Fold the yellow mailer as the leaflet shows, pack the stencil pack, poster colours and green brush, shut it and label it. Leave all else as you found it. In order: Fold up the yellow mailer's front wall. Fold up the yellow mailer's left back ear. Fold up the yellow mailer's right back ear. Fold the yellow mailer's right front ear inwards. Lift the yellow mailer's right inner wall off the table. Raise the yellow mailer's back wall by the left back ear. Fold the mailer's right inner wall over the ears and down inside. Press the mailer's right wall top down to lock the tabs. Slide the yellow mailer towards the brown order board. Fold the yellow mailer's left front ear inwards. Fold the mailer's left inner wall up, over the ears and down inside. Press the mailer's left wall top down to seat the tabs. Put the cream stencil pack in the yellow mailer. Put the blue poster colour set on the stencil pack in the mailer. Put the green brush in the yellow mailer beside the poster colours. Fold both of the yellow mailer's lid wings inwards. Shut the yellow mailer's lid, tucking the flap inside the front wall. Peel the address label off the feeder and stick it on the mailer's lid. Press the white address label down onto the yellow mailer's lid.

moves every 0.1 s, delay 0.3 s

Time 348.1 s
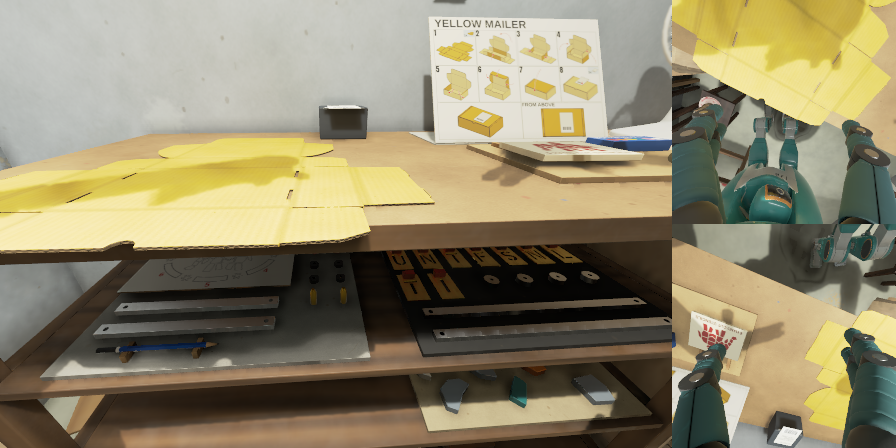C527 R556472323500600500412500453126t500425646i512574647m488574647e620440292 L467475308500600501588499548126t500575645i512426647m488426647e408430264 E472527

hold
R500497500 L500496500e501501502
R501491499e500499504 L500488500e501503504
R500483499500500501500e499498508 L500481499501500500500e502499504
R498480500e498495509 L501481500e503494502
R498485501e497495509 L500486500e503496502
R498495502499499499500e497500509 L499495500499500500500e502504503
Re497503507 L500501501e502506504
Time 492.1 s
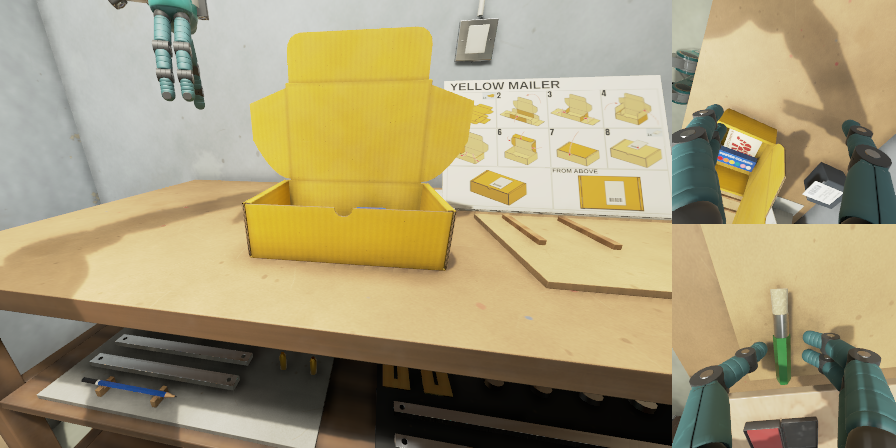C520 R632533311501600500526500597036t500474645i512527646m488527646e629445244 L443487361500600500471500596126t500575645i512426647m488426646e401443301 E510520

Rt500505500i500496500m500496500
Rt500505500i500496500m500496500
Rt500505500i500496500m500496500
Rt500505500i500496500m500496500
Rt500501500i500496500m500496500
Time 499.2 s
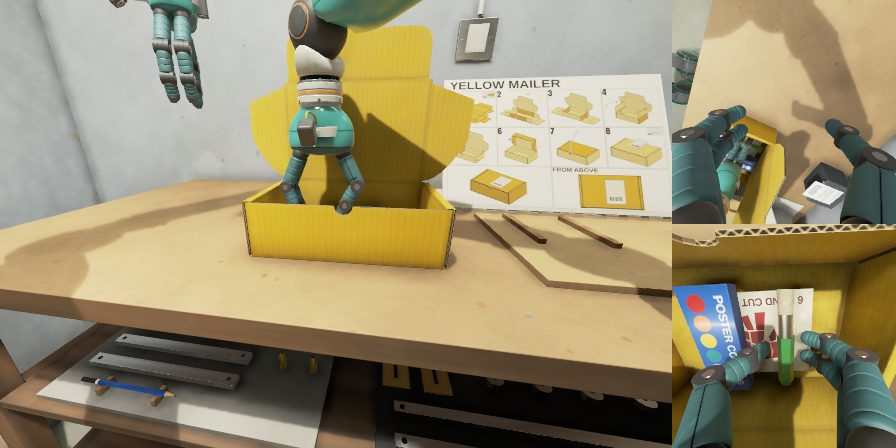C520 R495526346500600500401500514038t500473646i512528646m488527647e545452293 L443487361500600500471500596082t500554646i512454647m488454647e401443301 E510520

R539462490499481499500e542470493 Lt500491500i500512500m500512500
R550462488499476499500e550471490 Lt500491500i500511500m500511500
R551462488499474500500e550476487 Lt500489500i500506500m500506500
R551463491499469500500e547482485 Lt500488500i500504500m500504500
R551465495499464499500e540488486 L502499501500501500500t500488500
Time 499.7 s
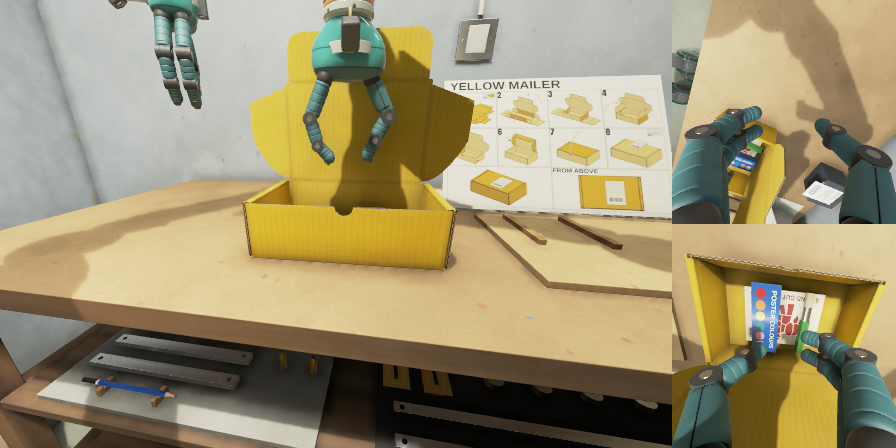C520 R510503342500600501401500489037t500472645i512526647m488526647e562437290 L443487361500600500471500596052t500540646i512471647m488472647e401443301 E510520

R546468501499460499500e530492488 L513492505500508500500t500492498i500508498m500507498
R541474506498457499500e520498492 L524489508500515500500t500496500i500501500m500501500
R537478510498456499500e513501495 L531485511500518500500t500499500m500499500
R533480514499456499500e508504498 L532485512500519500500
R525485523500462500500e494505505 L532485511500519500500
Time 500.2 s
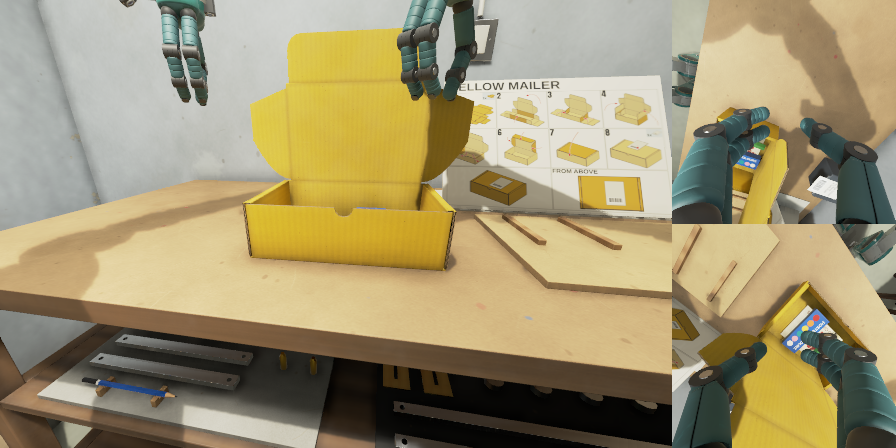C520 R536485341500600500431500428037t500472645i512526647m488526647e582431283 L449484362500600500482500598030t500526645i512478646m488478646e406442303 E510520

R516491532500470500500e477507512 L532488509500517500500
R505499533500483499500 L528497505501511500500
R496504529500494499500 L522504501501505500500
R494504517 L512505499
R497501506501500499500
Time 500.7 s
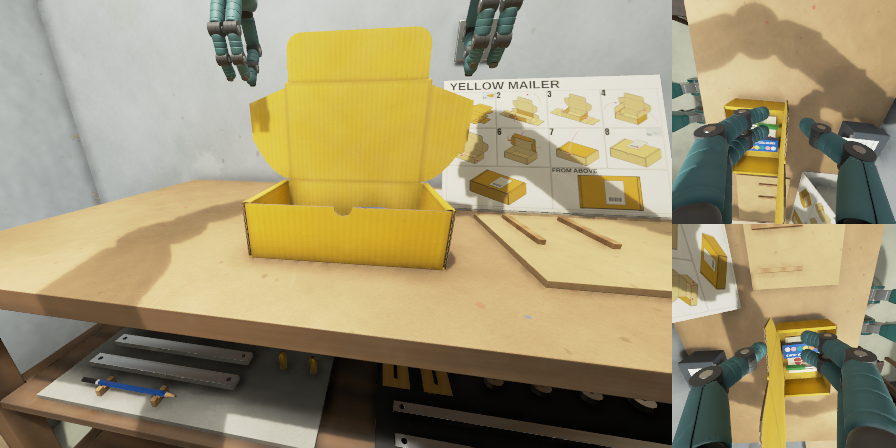C520 R548478354499600500485499401037t500472645i512526647m488526647e575435287 L466478367500600500513500599033t500526646i512476647m488476647e423440309 E510520

hold
hold
R500504498500499500500t500504500i500495500m500496500 L499504497500497500500t500496500i500505500m500504500
R499509497500498500500i500494500m500495500 L498509495499494500500t500495500i500506500m500505500
R500516498500498500500t500504500i500494500m500495500 L498514496t500495500i500506500m500505500
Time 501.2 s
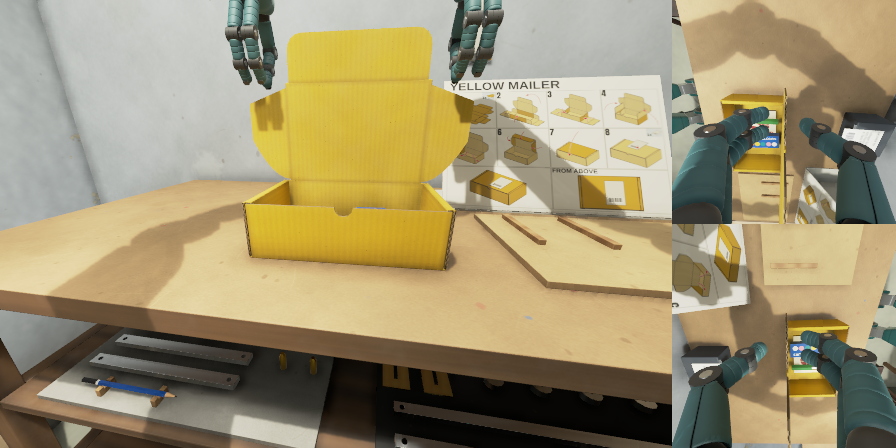C520 R547480358500600500486500401037t500472645i512526647m488526647e568437289 L469479367500600500514500599033t500526646i512476647m488476647e425440310 E510520

R500521499t500504500i500494500m500495500 L499519498500498500500t500495500i500506500m500505500
R500523500t500504500i500494500m500495500 L500521500t500495500i500506500m500505500
R500520500t500504500i500494500m500495500 L500520500t500495500i500506500m500505500
R500514500t500504500i500494500m500495500 L500515500t500495500i500506500m500505500
R500508500t500504500i500494500m500495500 L500510500t500495500i500506500m500505500
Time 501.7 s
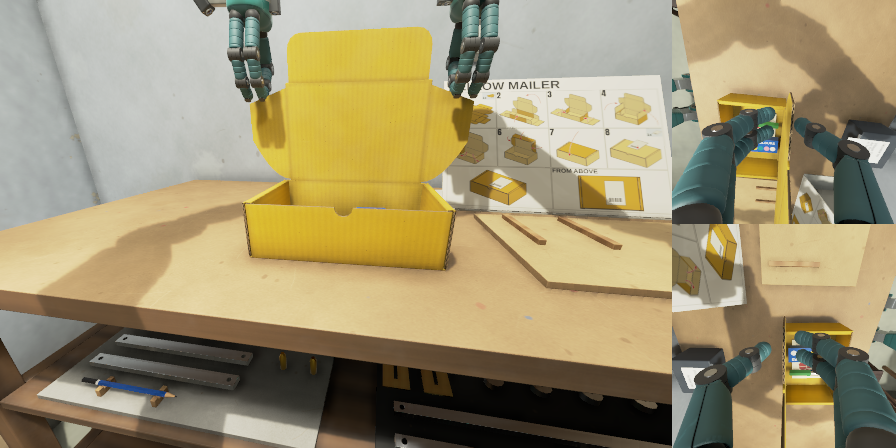C520 R546488357500600500488500401023t500478645i512518647m488519647e573440289 L469488366500600500508500600018t500519646i512484647m488483647e421444310 E510520

R500504500t500504500i500494499m500495500 L500505500t500501500i500506500m500505500
Rt500504500i500494499m500495500 Lt500502500i500506500m500505500
R500500500t500504500i500499500m500495500 Li500505499m500505500
Rt500504500m500495500 Lm500505500
Rt500504500i500501500m500495500 Lt500497499i500502499m500501499
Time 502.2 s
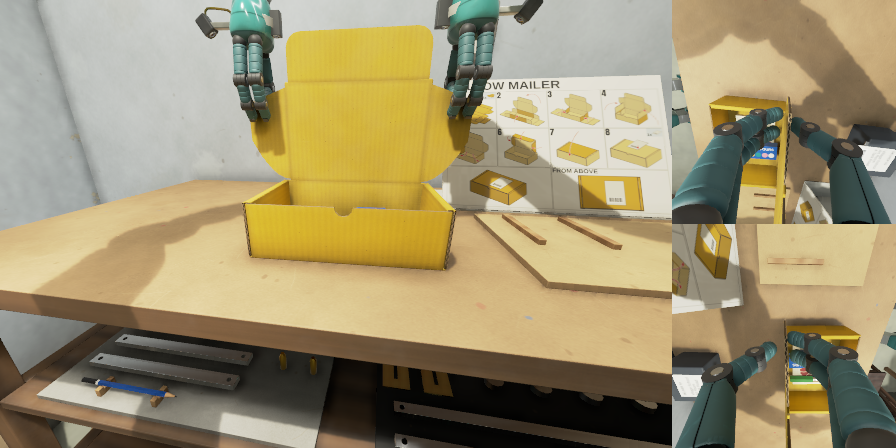C520 R547493357500600500488500401009t500484645i512510647m488512647e575442290 L469492366500600500508500600007t500516646i512493647m488490647e420447310 E510520

Rt500504500m500495500 Lt500492497i500505498m500503498
Rt500504500m500500499 Lt500487495i500509496m500507496
Rt500501500i500499500m500498499 Lt500485494i500511495m500509496
Rt500505497i500495498m500494497 Li500511495
R500500499500502500500t500509495i500491496m500489495 L500500499500499500500i500512495
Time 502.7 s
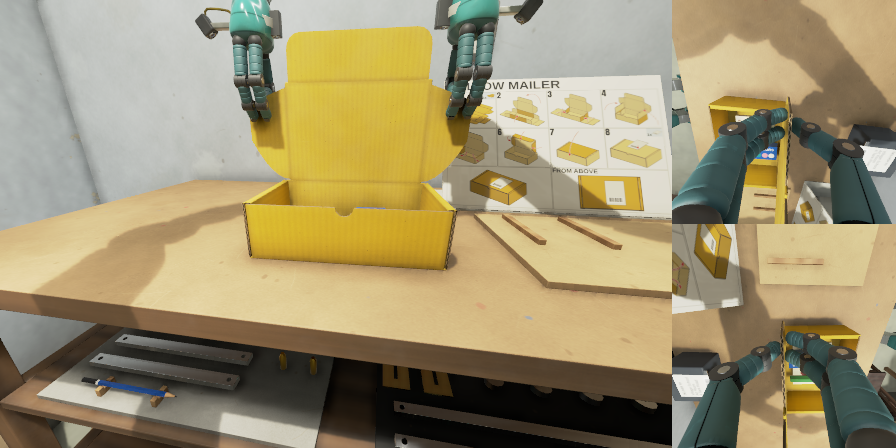C520 R547493357500600500488500401002t500490646i512510647m488507647e575442289 L469492366500600500508500600000t500513645i512497646m488495645e420447310 E510520

R498500495501511500500t500513493i500489495m500486494 L500500497501494500500
R497500490502522500500i500491496e513491493 L501500494501488500500e492496497
R496500487503528501500e516488491 L501500489502481499500e488495496
R495500486503529501500i500493497e515490492 L502501486503475499500e487496493
R493501487503529501500e512492493 L503501486503472498500e488496494
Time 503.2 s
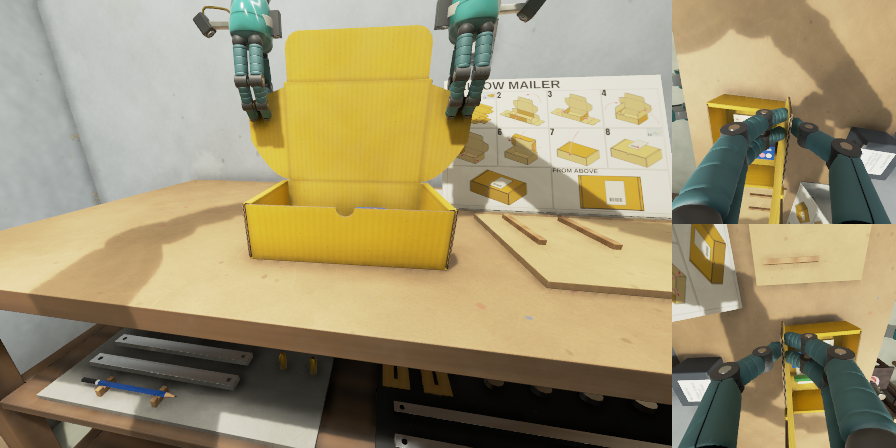C520 R546493355500600501471501404000t500491644i512506645m488507646e578441288 L468493364500600501498499600000t500512645i512498646m488496645e419446309 E510520

R491501488504529502500e510491493 L505501486503470497500
R490502488504530502500 L507502485503470497500
R489502488504530502500 L508502485503470497500i500509495m500509496
R489503489505529503500 L509502486503470497500
R488503490505529504500e504491494 L509503487504471496500
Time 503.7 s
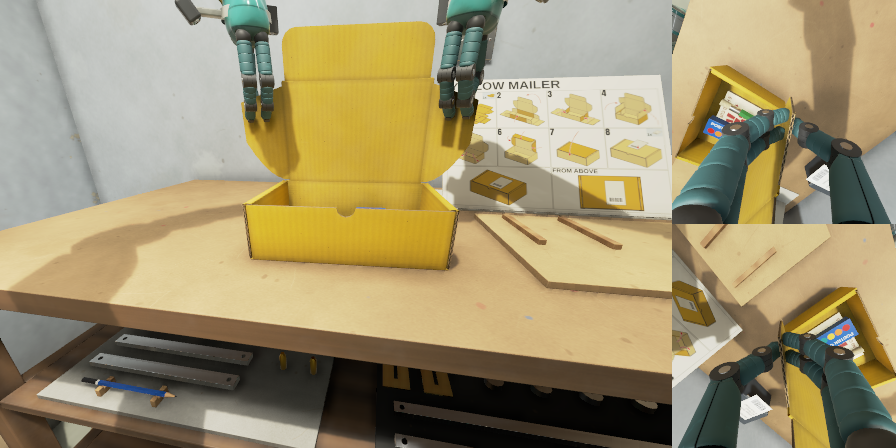C520 R543493348501600507425506434000t500491644i512505645m488506646e585435284 L470493357501600507448495585000t500512645i512499646m488496645e411444306 E510520

R488503491505529504500 L510503488505471495500
R487504493506529504500 L511503490505471494500e497495497
R488505496507529504500 L512504493505471494500
R489506497508528505500 L512505494506471493500
R489508498511527505500e499492496 L511508495509473492500
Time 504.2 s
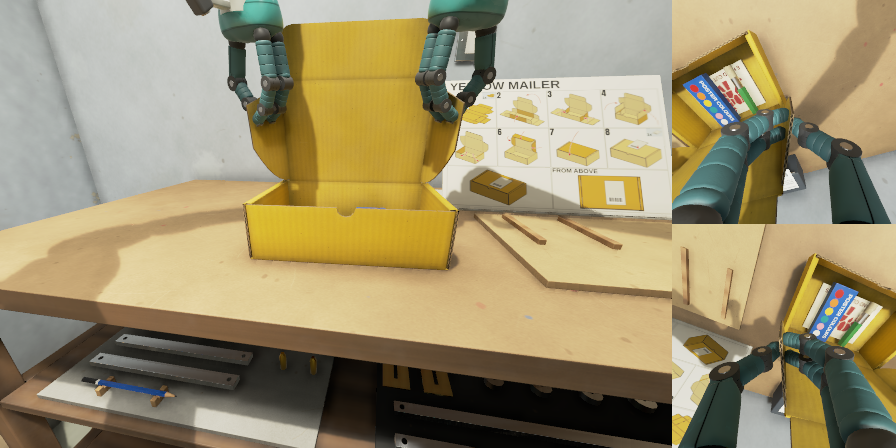C520 R536495343502599517401504485000t500491645i512506645m488505646e587431281 L474494350503599517410495543000t500512645i512498646m488496645e408442304 E510520

R490512498514524505500e499490495 L509512494512476492500
R493518493519516503500 L506517491518483492500
R497522489524508500500 L503521488523491493500
R499523488525502498500 L500523487524498495500
R499522490522498497500 L499522489522502497500
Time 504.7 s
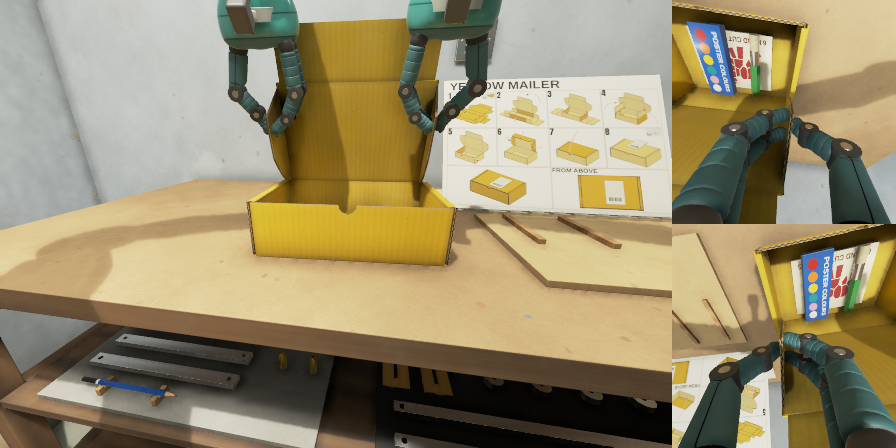C520 R531499341506592539405494529000t500491644i512506645m488505646e587426278 L479499347505592539400506499000t500512645i512498646m488496645e404442303 E510520

R499514495513498498500 L500514495513502499500
R499505500504499499500
L501501501501500500500
R500501501500500500500
hold
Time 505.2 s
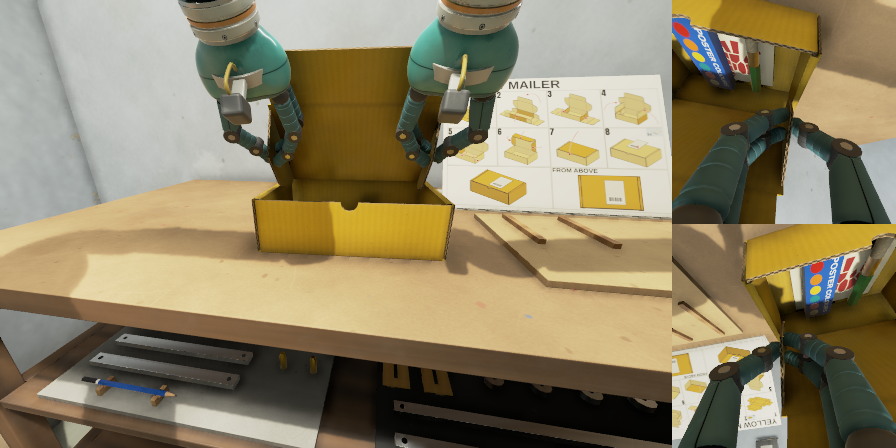C520 R530507337509576565404489527000t500491644i512506645m488505646e587427279 L479507343509576565401511501000t500512645i512498646m488496645e400447302 E510520

R500500501
Lt500490496i500507497m500505498
L500500501t500497499i500503499m500502499
L500499500t500501500i500499500m500499500
Lt500502500i500498500m500498500
L500500499t500503500i500496500m500497500
